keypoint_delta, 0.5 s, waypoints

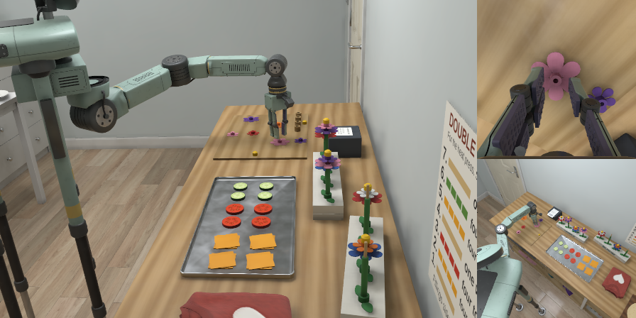R 106 627 1668, 0 100 0, 87 0 49, 29. Base. Camera 1479, -3 40 92, 100 7 0

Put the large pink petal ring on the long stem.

R501523498 B500500500
